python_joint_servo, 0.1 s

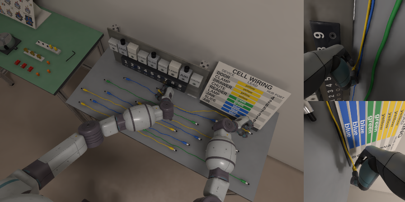R joints 91 41 -73 53 9 -61 27, 960 -623 47, -5 -79 -61, 99 -12 7, 1, tips 23 42 133, 27 72 135, 9 56 78. L joints 86 -2 -66 48 -13 -75 26, 978 0 8, 24 76 -61, -97 24 -7, 6, tips 24 -40 133, 26 -78 135, 9 -53 91. Torso joints 442. Base. Camera 365 -266 1279, 37 20 -91, 46 -89 0
right.servo_j([1.596, 0.707, -1.271, 0.925, 0.151, -1.061, 0.472])
right.gripper.move(0.001)
right.move_thumb(0.023, 0.042, 0.133)
right.move_index(0.027, 0.072, 0.135)
right.move_middle(0.009, 0.056, 0.078)
left.servo_j([1.493, -0.032, -1.153, 0.846, -0.227, -1.313, 0.448])
left.gripper.move(0.006)
left.move_thumb(0.024, -0.040, 0.133)
left.move_index(0.026, -0.078, 0.135)
left.move_middle(0.009, -0.053, 0.091)
torso.move(0.442)
base.move(0.000, 0.000, 0.000)

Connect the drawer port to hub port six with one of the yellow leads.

right.servo_j([1.596, 0.706, -1.271, 0.923, 0.152, -1.060, 0.472])
right.gripper.move(0.000)
right.move_thumb(0.024, 0.047, 0.132)
right.move_index(0.028, 0.066, 0.132)
right.move_middle(0.009, 0.055, 0.079)
left.servo_j([1.494, -0.033, -1.152, 0.846, -0.227, -1.314, 0.447])
left.gripper.move(0.008)
left.move_thumb(0.024, -0.038, 0.133)
left.move_index(0.026, -0.077, 0.135)
left.move_middle(0.009, -0.054, 0.094)
